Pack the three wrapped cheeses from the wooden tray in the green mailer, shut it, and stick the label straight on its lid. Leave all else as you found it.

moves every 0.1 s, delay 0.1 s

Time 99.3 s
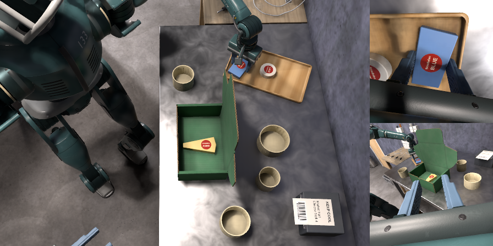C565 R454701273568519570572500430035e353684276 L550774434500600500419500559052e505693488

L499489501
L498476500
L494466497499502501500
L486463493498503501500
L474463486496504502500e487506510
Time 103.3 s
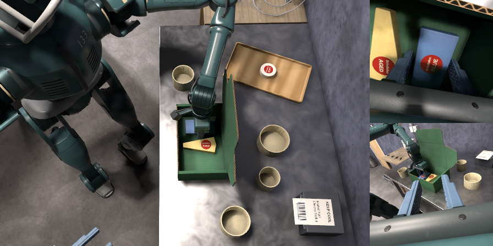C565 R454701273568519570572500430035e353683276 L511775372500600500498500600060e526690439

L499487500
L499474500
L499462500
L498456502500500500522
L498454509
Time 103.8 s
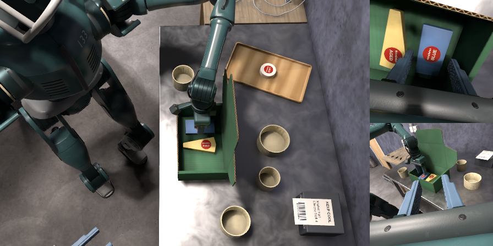C565 R454700273568519570572500430035e353683276 L510760372500600500498500600062e526684442

L498458520
L500468534500500500500
L503477545499499499500
L505484551499499499500
L507486552499500499500
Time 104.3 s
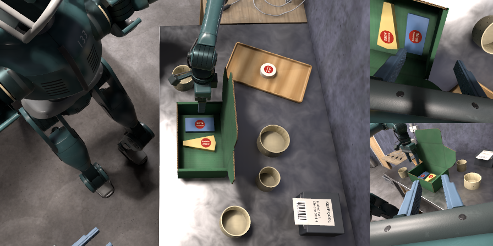C565 R454701273568519570572500430035e353683276 L511744390501600498497502600082e519683466

L511488551498500498500
L515490550497500497500
L520492549498500496500e459526547
L525494547499500495500e462527536
L533498542500500495500e469523526
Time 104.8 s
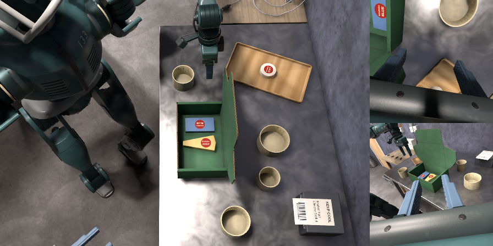C565 R454701273568519570572500430035e353684276 L520739416507600493498507600082e500695493

L540502536501500495500
L547508528503499495500
L551512519504499496500
L552516511504499497500
L553517505503499497500
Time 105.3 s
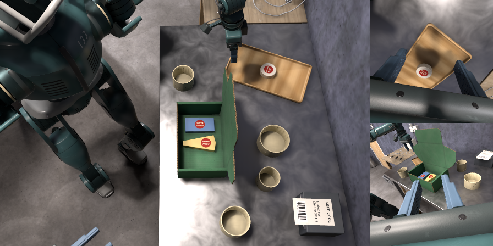C565 R454701273569519570572500430035e353684276 L544744429513599497497504600082e497696495

L552519501502500497500
L551520500502501497500
L548521498502501498500
L543521497502500498500
L532519497
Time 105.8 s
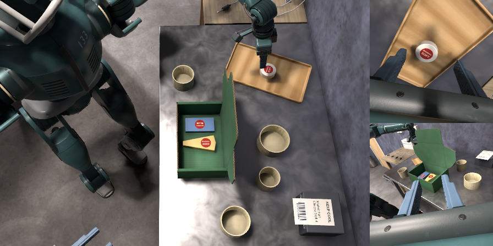C565 R454701273569519570572500430035e353684276 L569754429516599500498500600082e509690483

L521516498
L511510498
hold
hold
hold
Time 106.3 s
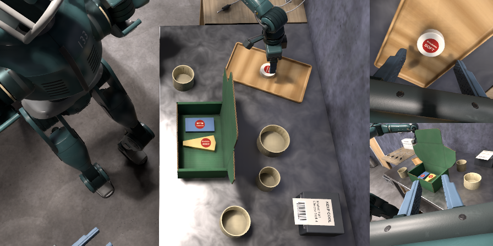C565 R454700273569519570572500430035e353684276 L574758429517599500498500600082e512690479

hold
L501510499
L501521499
L501527499
L501527500
L501523500
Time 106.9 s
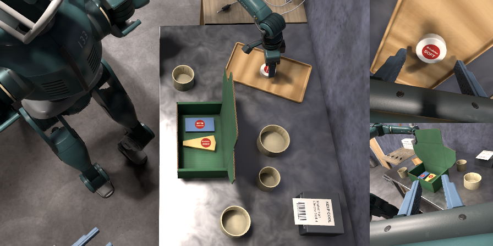C565 R454701273568519570572500430035e353684276 L575767428517599500498500600082e513691477

Re501500500 L500519500500500500473e504499494
L500511500
L500504499
hold
L500500500
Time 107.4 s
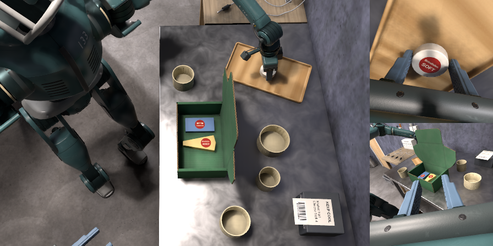C565 R454700273568519570572500430035e353684276 L575774428517599500498500600057e515691475

hold
hold
L500488500
L499475500
L496465497499499501500
L492461495498497504500
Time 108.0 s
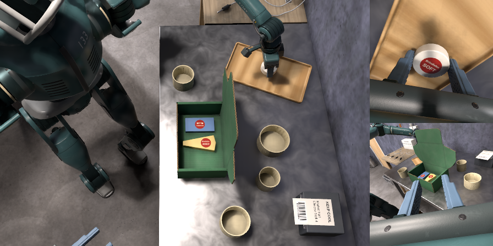C565 R454700273568519570572500430035e353684276 L574765428516599500497501600057e513690478

L484457489497494507500
L476455483496492510500
L470455479496492512500
L466457478496491514500
L464459478496491514500
